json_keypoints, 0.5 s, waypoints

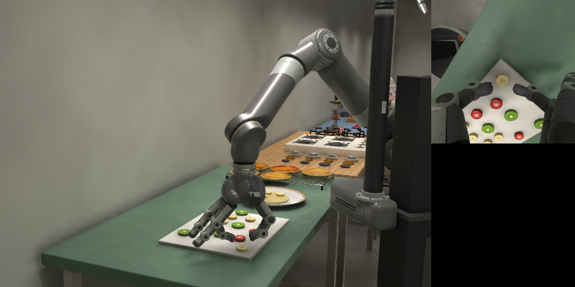R -51 536 42, 0 1 -100, 7 100 1, 37, tips 0 -32 158, 30 123 158, 0 29 160, -30 125 157. Base. Camera -1219 970 510, 94 -29 -17, -29 -96 1
{"arm": {"points": [-51.6, 534.6, 161.9, -53.1, 507.7, 41.6, -49.1, 564.7, 42.4], "thumb": [0.0, -31.5, 158.1], "index": [30.3, 123.1, 158.5], "middle": [0.0, 29.0, 160.3], "ring": [-30.3, 124.6, 156.8]}, "base": [0.0, 0.0, 0.000]}

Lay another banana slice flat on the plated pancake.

{"arm": {"points": [-53.4, 533.6, 139.3, -55.0, 506.9, 18.9, -51.5, 564.4, 19.8], "thumb": [0.0, -30.8, 158.1], "index": [30.3, 125.8, 155.9], "middle": [0.0, 29.4, 160.2], "ring": [-30.3, 124.4, 157.0]}}
